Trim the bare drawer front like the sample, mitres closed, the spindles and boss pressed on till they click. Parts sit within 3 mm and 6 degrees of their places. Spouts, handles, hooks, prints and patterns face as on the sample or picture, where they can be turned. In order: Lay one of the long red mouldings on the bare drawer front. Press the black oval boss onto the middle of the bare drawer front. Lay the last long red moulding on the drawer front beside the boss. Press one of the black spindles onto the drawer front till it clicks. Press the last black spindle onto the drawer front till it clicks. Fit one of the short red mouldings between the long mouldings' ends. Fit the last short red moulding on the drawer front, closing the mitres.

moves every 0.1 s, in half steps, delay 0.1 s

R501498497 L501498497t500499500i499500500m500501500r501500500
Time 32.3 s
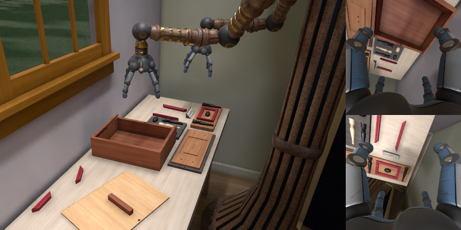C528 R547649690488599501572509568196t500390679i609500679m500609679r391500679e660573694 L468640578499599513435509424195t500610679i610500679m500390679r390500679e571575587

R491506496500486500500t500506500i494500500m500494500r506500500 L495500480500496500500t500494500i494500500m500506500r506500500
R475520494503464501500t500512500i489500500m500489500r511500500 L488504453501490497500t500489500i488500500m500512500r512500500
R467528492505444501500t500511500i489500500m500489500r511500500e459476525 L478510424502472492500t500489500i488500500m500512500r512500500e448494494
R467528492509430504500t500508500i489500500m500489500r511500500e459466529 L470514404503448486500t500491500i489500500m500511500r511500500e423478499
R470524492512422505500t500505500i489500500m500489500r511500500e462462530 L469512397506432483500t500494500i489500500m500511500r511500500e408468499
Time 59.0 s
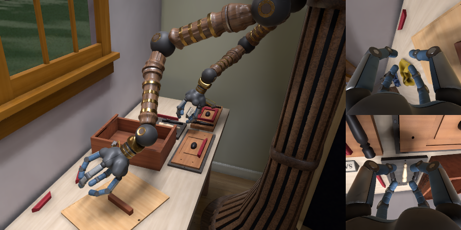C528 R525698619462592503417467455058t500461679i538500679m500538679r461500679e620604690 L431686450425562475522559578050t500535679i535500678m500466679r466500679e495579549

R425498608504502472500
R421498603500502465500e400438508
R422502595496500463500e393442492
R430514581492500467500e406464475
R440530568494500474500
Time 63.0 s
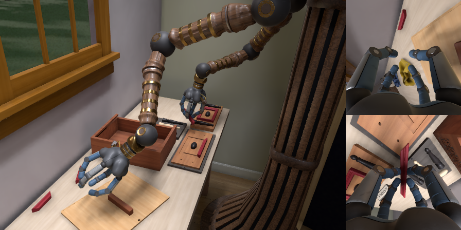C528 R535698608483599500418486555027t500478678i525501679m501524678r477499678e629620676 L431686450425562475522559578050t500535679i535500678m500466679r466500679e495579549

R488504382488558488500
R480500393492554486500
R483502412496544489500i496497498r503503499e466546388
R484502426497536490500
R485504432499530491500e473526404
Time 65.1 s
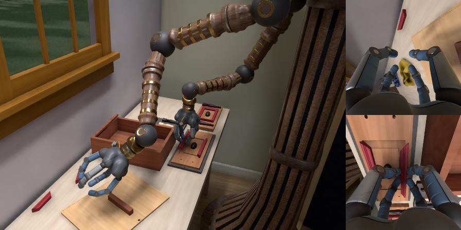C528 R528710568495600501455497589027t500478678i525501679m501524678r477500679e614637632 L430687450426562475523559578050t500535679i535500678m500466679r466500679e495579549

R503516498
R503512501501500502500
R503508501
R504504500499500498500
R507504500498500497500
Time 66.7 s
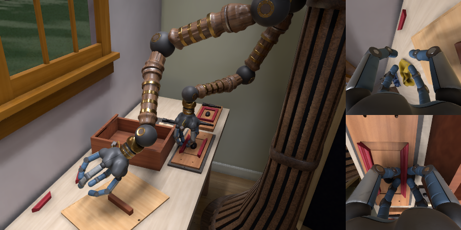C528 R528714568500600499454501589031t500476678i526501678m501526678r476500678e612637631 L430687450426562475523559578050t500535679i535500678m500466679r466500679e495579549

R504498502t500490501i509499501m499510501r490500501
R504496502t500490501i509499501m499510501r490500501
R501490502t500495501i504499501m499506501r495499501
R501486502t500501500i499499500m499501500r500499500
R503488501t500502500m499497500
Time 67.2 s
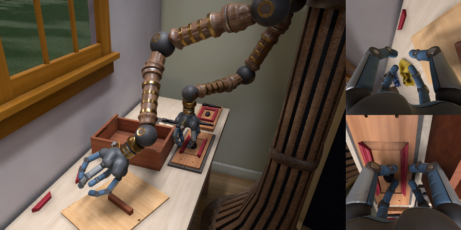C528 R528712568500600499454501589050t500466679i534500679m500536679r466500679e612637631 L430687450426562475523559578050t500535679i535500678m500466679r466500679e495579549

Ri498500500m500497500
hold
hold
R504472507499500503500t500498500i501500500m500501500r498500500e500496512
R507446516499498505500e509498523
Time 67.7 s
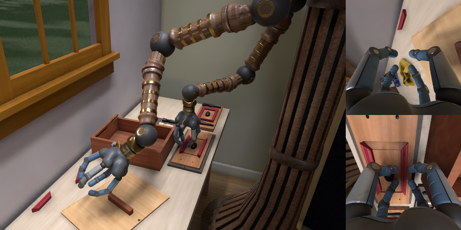C528 R528709568499600499454500589047t500467679i533500679m500533679r467500678e612637632 L430687450426562475523559578050t500535679i535500678m500466679r466500679e495579549

R508452530499492510500e514494543
R512470539498484513500i501500500m500501500e512484567
R516480546498480513500e507474586
R518482545500480512500e501466592
R517482548501478513500e507464586
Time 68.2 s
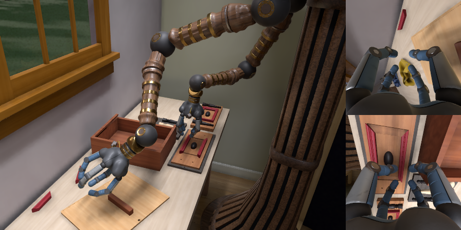C528 R531700578487599497442495582050t500465679i535500679m500535679r465500679e616632651 L430687450425562475523559578050t500535679i535500678m500466679r466500679e495579549

R520488565505464516500e517454599
R526496582511448522500e522438619
R525498597515438521500e529432615
R512498609523432514500e540448583
R489500614529426506500e524456560
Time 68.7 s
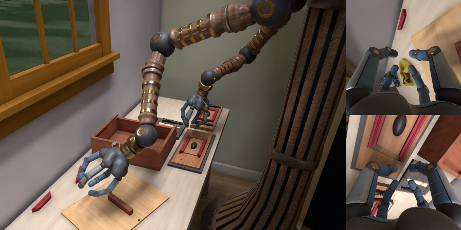C528 R534699605470596499411473536050t500465679i535500679m500535679r465500679e625617679 L430686451425562475523559578050t500535679i535500678m500466679r466500679e495579549

R456502605528424493500e455434557
R425500593526424482500e387406553
R407498574518426475500
R401498557510430471500
R404502550506448471500e379446472
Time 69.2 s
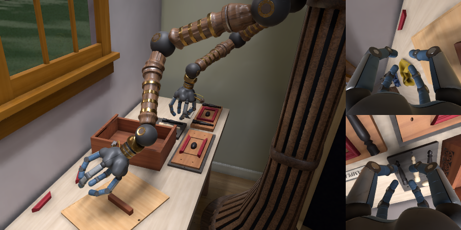C528 R515700625487599501405488470050t500465679i535500679m500535679r465500679e599594689 L430687451426562475523559578050t500535679i535500678m500466679r466500679e495579549

R408510548501468474500e400474453
R437524535497482483500e431492455
R467530519
R492524510
R502510503
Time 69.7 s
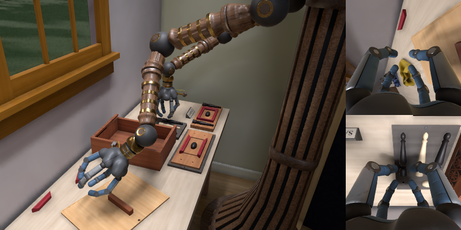C528 R500705633501600500411500455050t500465679i535500679m500535679r465500679e583592680 L430687450426562475523559578050t500535679i535500678m500466679r466500679e495579549

hold
hold
hold
hold
R504510500t500501500i498500500m500499500
R504524500t500505500i494500500m500495500r504500500
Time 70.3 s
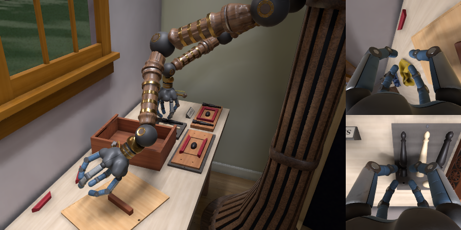C528 R500706633500600500410500455050t500465679i535500679m500535679r465500679e584593680 L430687450426562475523559578050t500535679i535500678m500466679r466500679e495579549

R504532500
R503532501t500505500i494500500m500495500r504500500
R503526501t500505500i494500500m500495500r505500500
R503518501t500505500i494500500m500495500
R503508501t500501500i498500499m499499500r501501500
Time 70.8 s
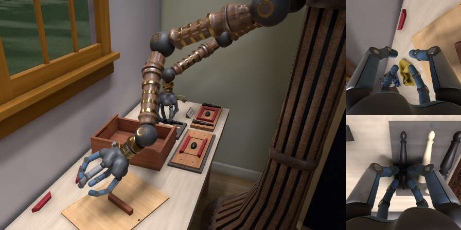C528 R500714633500600500410500455037t500472679i527500680m501529679r470499679e584596676 L430687450426562475523559578050t500535679i535500678m500466679r466500679e495579549

R503506501t500503498i494500497m499495497r505502497
Rt500506497i490500495m499490495r509502496
Rt500508496i489499494m499488494r512502495
Rt500506497
hold
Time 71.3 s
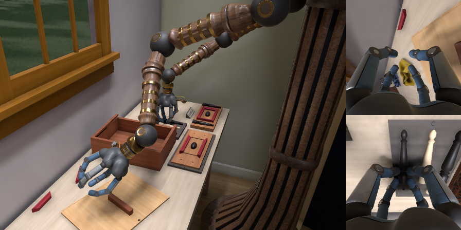C528 R500715633500600500410500455031t500476677i524501678m503526677r472498678e584597676 L430687450426562475523559578050t500535679i535500678m500466679r466500679e495579549

Rm496491497r510503496
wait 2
R504500500
R504496500500498500500
R504488500
R503480501t500503499i493498497m495494497r509503497e491486505
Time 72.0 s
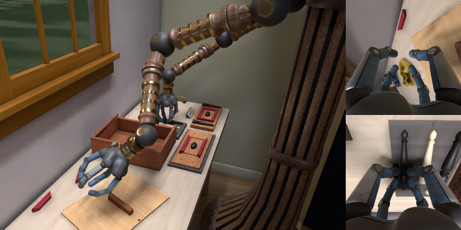C528 R500714633499600500411500455030t500476677i523501677m503526678r472497678e584596676 L430687450426562475523559578050t500535679i535500678m500466679r466500679e495579549

R503474501t500501499i494498497m495495497r506503497
R503474501i495498498
Rt500502499m495495498r507504497
R503494501
hold
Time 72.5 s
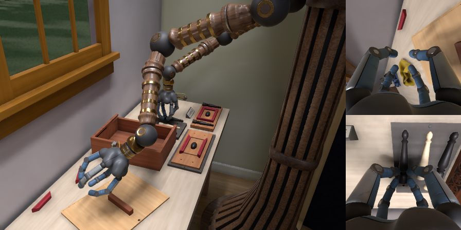C528 R501709633499600500411500455031t500476677i523501677m502526678r471497678e584594679 L430687450426562475523559578050t500535679i535500678m500466679r466500679e495579549

hold
Ri494497498
Ri494497497m495494497r508505496
R503494498t500503499i493497497
R508472493501500502500r509505496
R516448484501500506500
R539442460502500515500t500503498m495493497
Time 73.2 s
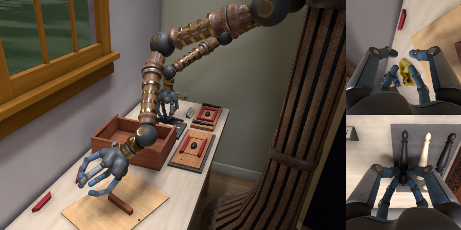C528 R501705632498600501411499455031t500476678i523501678m502526678r471497678e585592682 L430687450426562475523559578050t500535679i535500678m500466679r466500679e495579549

R560446436502500522500t500504498i492496496r510505496e548500537
R574454421501500530500i491496496m495492496r511505495e558512531
R582464411500498535500e570530519
R584474403494498534500r511506495e570546505
R582480400492498530500e565552492
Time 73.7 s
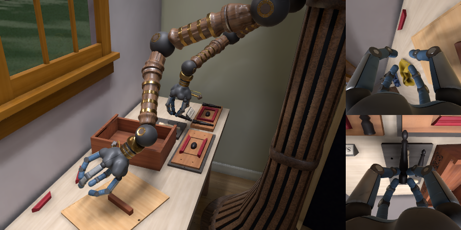C528 R520692610469595500415473454030t500476677i523501678m502526677r472497678e603597689 L431687450425562475523559578050t500535679i535500678m500466679r466500679e495579549

R572490394490498522500e545552478
R556496387488498512500
R533504383488498500500
R507510379491496489500
R487514389493496481500
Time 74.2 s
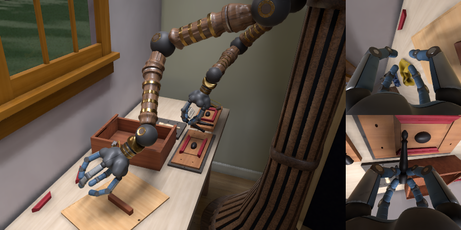C528 R531691582461592492419462456030t500476677i523501678m502526677r472497678e605612676 L431686450425562475522559578050t500535679i535500678m500466679r466500679e495579549

R476514405498498478500
R473514416501500478500e441530405
R476514424504500479500e445524407
R478514432505498481500
R478514436505498481500
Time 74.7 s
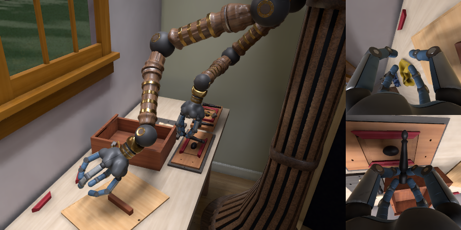C528 R525696557482598493413480455030t500476677i523501678m502526677r472497678e588619650 L430687450426562475523559578050t500535679i535500678m500466679r466500679e495579549

R477514437508500482500
R477520434507500484500
R477528434505500485500e440480410
R480532442505500488500e453482416
R488532465i491495496m494492497r511507495e486500441
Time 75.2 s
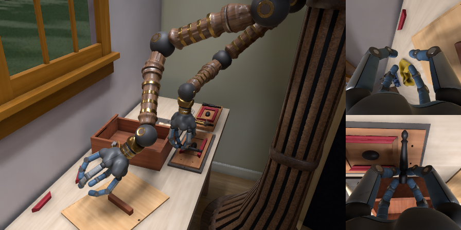C528 R519702539500600499411499454030t500476677i523501678m502526677r472497678e572615625 L430687450426562475523559578050t500535679i535500678m500466679r466500679e495579549

R499530487500500500500
R503518501499500503500
R502504503
hold
hold
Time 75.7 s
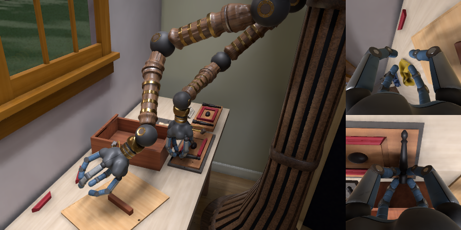C528 R518708536501600500411501454030t500476677i523501678m502526678r472497678e573616622 L431687450425562475523559578050t500535679i535500678m500466679r466500679e495579549

hold
hold
hold
hold
R502506499502498503500
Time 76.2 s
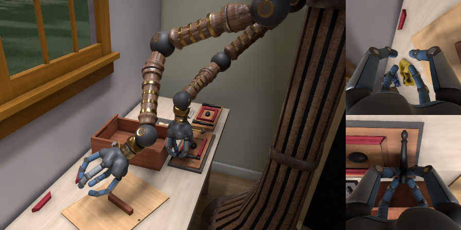C528 R518708536501600500411501454030t500476677i523501678m502526678r472497678e573616622 L430687450426562475523559578050t500535679i535500678m500466679r466500679e495579549

R502512496
R503514498502498503500i491495495m493492496
R501510502
R503510501
R503508501
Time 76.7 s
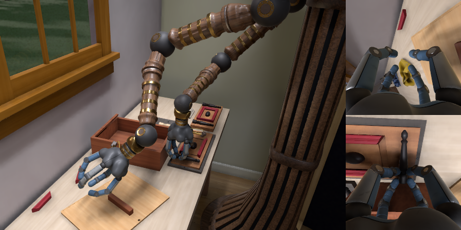C528 R517711536498600502412499452030t500476677i523501677m502526678r472497678e573617620 L430687450426562475523559578050t500535679i535500678m500466679r466500679e495579549

R503504501
hold
hold
R503500501t500503499i494496497m496494498r508504497
Rt500501500i498499499m498498499r503502499
R503500501t500499500i501500500m500501500r499500500
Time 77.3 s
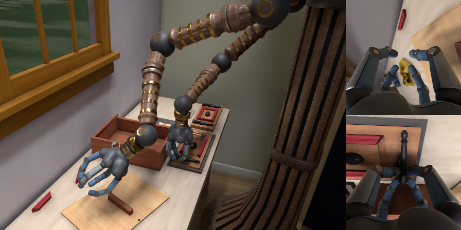C528 R517712536498600502412499452031t500475678i523501678m503526678r471497678e573617620 L430687450426562475523559578050t500535679i535500678m500466679r466500679e495579549

R503500501t500499500i501500500m500501500
R503502501t500498500i502500500m499502500r498501500
R503498501t500497500i502499500m499503500r497501500
R505480497t500495500i504499500m499505500r495501500
R512464493498502501500
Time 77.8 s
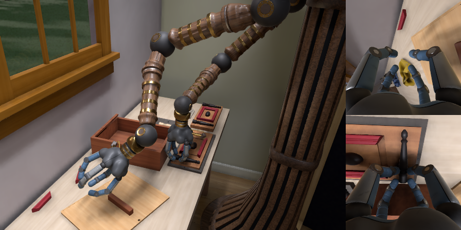C528 R518710535498600501412499453040t500470678i527500678m502530678r467497678e573617620 L430687450426562475523559578050t500535679i535500678m500466679r466500679e495579549

R525470480498504504500t500497500i505500500r498501500
R539484468497504507500t500498500i505500500m499502500r501502500
R543492463497502507500t500498501i504500501m498502501r501502501e510510494
R536498471497502507500t500498501i503500501
R522506482
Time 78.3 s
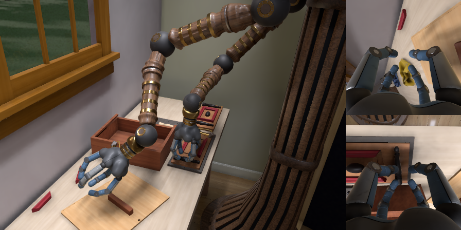C528 R526707528493600499411493455047t500467679i532500678m501533679r466499679e577620621 L431687450426562475523559578050t500535679i535500678m500466679r466500679e495579549

R510512494
R506514499
R503516501
R503518501r499501500
R504524500t500499500r499501501
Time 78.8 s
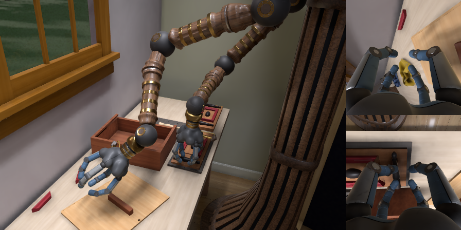C528 R527709527493600499411493455047t500467678i533500679m500534679r467499678e578621619 L431686450425562475523559578050t500535679i535500678m500466679r466500679e495579549

R503526501
R502528499t500498501
Rt500500501i497500499m500496499r500500501
Rt500503499i492500497m500492497r504500499
Rt500506498i488500495m500488495r509500497
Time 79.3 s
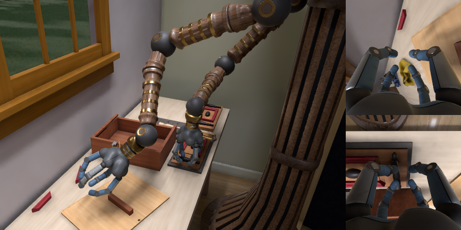C528 R527710527494600501411495456043t500468677i530500678m500530678r467500676e577620618 L431687450425562475523559578050t500535679i535500678m500466679r466500679e495579549

hold
R502522499i495500498
R502504499
R502484496
R502456499493500504500t500503500e500496523
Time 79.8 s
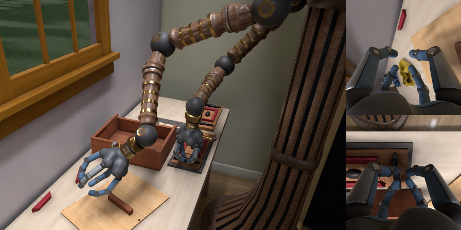C528 R527709527494600500411494455029t500473675i521500674m500521674r474500674e577621619 L430687450426562475523559578050t500535679i535500678m500466679r466500679e495579549

R503430505492500507500t500502500i499500500m500499500r502500500e497492534
R504412519489500513500t500495503i509500505m500509505r492500505e509496555
R504438519493500511500i507500504m500507504r492500504
Ri508500504m500508504r495500504
Rt500499501
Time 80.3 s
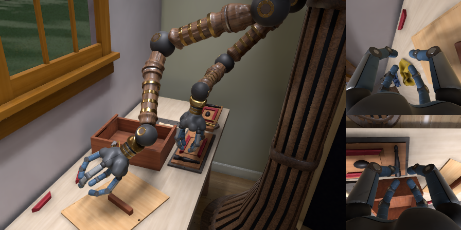C528 R527694529486599494411485456040t500469678i528500678m500528678r469500678e579620628 L431686451425562475522559578050t500535679i535500678m500466679r466500679e495579549

R499500498500500500500
hold
R504498502
hold
R502490503
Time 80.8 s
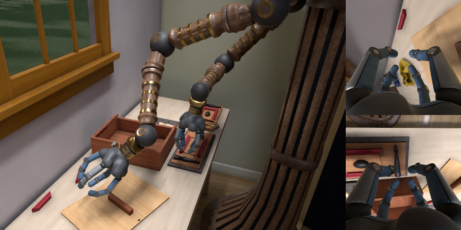C528 R527694529486599494411485456042t500469679i530500679m500530679r469500679e579620628 L430687450426562475523559578050t500535679i535500678m500466679r466500679e495579549

R501466509499500503500
R498448524495500508500e497488539
R497454553492500514500e493470581
R492466577490500518500e489448614
R493478590488500519500e503444622
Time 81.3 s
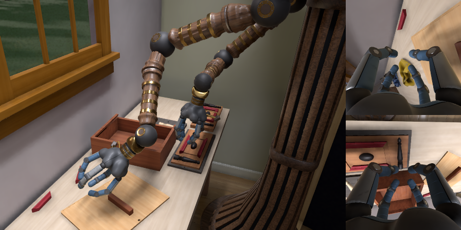C528 R525684539476596488414474457042t500469679i530500679m500530679r469500679e578614645 L430687450426562475523559578050t500535679i535500678m500466679r466500679e495579549

R493490597489500521500e534464615
R491498598492500521500e557480603
R484500605495500519500e559476595
R471500615500500516500e550466589
R456500617505500509500e528456574
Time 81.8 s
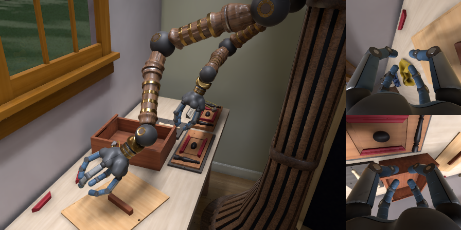C528 R519682567459589482420455459042t500469679i530500679m500530679r469500679e592606673 L431687450425562475522559578050t500535679i535500678m500466679r466500679e495579549

R444500613508500498500e500446556
R431500606510500485500e469434537
R422500600508500474500e443428518
R420514592506500466500e431436497
R425536584505500462500e426454474
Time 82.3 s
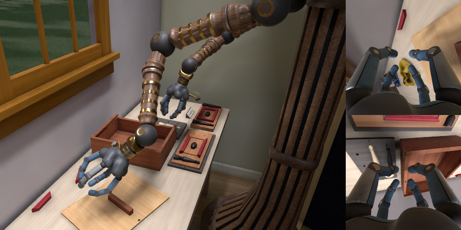C528 R500684596474596488415471456042t500469679i530500679m500530679r469500679e583589682 L430687450426562475523559578050t500535679i535500678m500466679r466500679e495579549

R444562562503500466500e434484451
R465584539500500469500
R486582520500500481500
R500560507
R505532501503500501500
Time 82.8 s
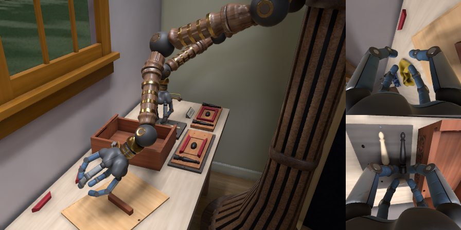C528 R491704606497599489411492456042t500469679i530500679m500530679r469500679e572591669 L430687450426562475523559578050t500535679i535500678m500466679r466500679e495579549

hold
R503502501
R503500501
hold
hold
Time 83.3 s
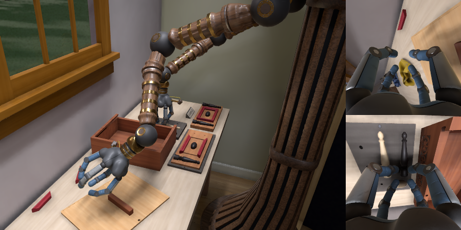C528 R491705606496599490411492456042t500469679i530500679m500530679r469500679e572592668 L430687450426562475523559578050t500535679i535500678m500466679r466500679e495579549

R503510498
R501522495500502500500
R501528495e491510477
R502528499
R503518501
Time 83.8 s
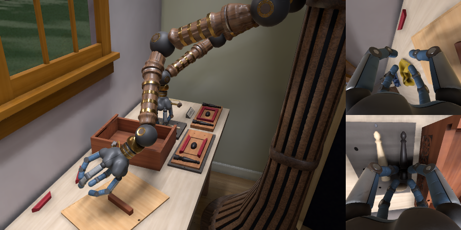C528 R491711605497599490410493456042t500469679i530500679m500530679r469500679e571594665 L430687450426562475523559578050t500535679i535500678m500466679r466500679e495579549

hold
hold
hold
R502508499t500503500i497500500m500497500r503500500
R501516497t500505500i494500500m500494500r506500500
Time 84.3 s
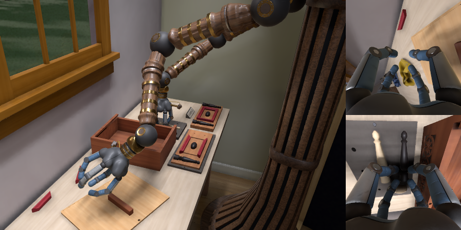C528 R491713605497599490410493456040t500471679i529500679m501530679r470500679e571595664 L430687450426562475523559578050t500535679i535500678m500466679r466500679e495579549

R501512495t500505500
Rt500505500i494499499m498500499r500501499
Rt500505500i494499499m498501499r499502499
Rt500501500i498500499m498496499r503502499
Rt500502498i494499497m498490497r509501497
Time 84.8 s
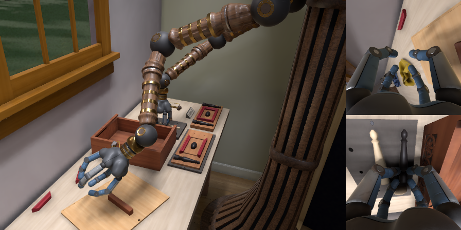C528 R491714605496599491410493456033t500476679i525501679m502528679r471499679e571596663 L430687450425562475523559578050t500535679i535500678m500466679r466500679e495579549

Rt500504497i490499495m499485494r514501495
Rt500507496i488499494m498485493r515501494
Rr513503495
Rm495490496
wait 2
R503502498497498499500
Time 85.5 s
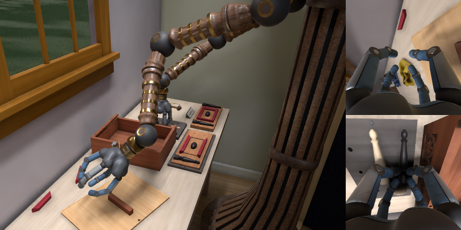C528 R491714605496599491410492456028t500476678i523501678m504524678r472498679e571596663 L430687450426562475523559578050t500535679i535500678m500466679r466500679e495579549

R504498500497496499500
R503490501
R503484501t500505498i492498496m494492496r513504494
R503478501i495499498m496491496r509503496
R503474501t500500501i498499499m496493497r507504497
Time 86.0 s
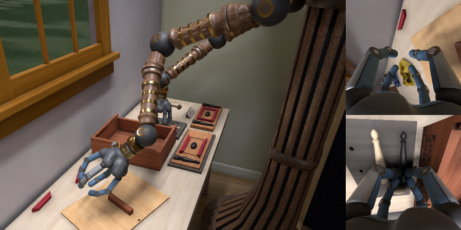C528 R491712605497599489411492455024t500480676i518501676m504523678r475496678e572595665 L430687450426562475523559578050t500535679i535500678m500466679r466500679e495579549

R501482502t500499500
Rt500501499i497500498m496492496r508504496
Ri495500498m496491496r509504496
Rt500502499m496491495r510505495
hold
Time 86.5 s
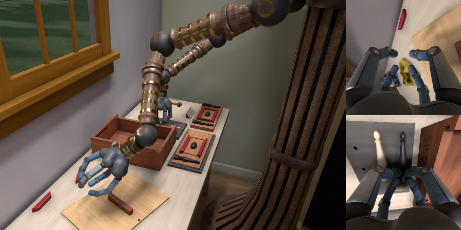C528 R491709605497599489411492455022t500481676i518499676m504522678r475495678e572594665 L430687450426562475523559578050t500535679i535500678m500466679r466500679e495579549

hold
R503498501t500500499i497501498m496493496r509504496
R505500501t500495501i503501500m496500498r503504498
R505506501t500490503i510501502m496507501r496504500
R503512501t500489504i513500503m496509502r494504501e492500491
